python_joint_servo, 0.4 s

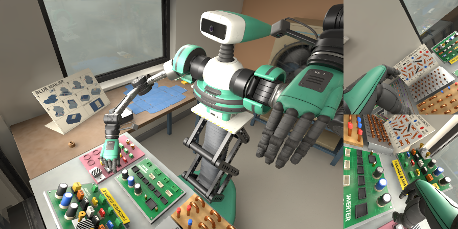R joints 50 45 -55 90 69 -54 -12, 550 -156 76, 1 1 -100, 71 71 1, 22, tips 15 21 124, 15 73 125, 6 43 74, -10 40 66, -22 39 60. L joints 116 70 -61 92 85 -105 21, 439 388 539, 0 0 -100, -100 0 0, 96, tips 15 12 123, 21 -106 124, 4 -106 125, -13 -107 122, -28 -104 102. Torso joints 308. Base. Camera 775 449 783, -56 -60 -57, -73 69 0
right.servo_j([0.878, 0.787, -0.966, 1.565, 1.196, -0.936, -0.211])
right.gripper.move(0.022)
right.move_thumb(0.015, 0.021, 0.124)
right.move_index(0.015, 0.073, 0.125)
right.move_middle(0.006, 0.043, 0.074)
right.move_ring(-0.010, 0.040, 0.066)
right.move_little(-0.022, 0.039, 0.060)
left.servo_j([2.017, 1.216, -1.057, 1.608, 1.487, -1.839, 0.359])
left.gripper.move(0.096)
left.move_thumb(0.015, 0.012, 0.123)
left.move_index(0.021, -0.106, 0.124)
left.move_middle(0.004, -0.106, 0.125)
left.move_ring(-0.013, -0.107, 0.122)
left.move_little(-0.028, -0.104, 0.102)
torso.move(0.308)
base.move(0.000, 0.000, 0.000)

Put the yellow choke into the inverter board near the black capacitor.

right.servo_j([0.918, 0.781, -0.902, 1.324, 1.553, -1.088, -0.850])
right.move_index(0.015, 0.072, 0.125)
right.move_ring(-0.010, 0.041, 0.065)
right.move_little(-0.021, 0.039, 0.060)
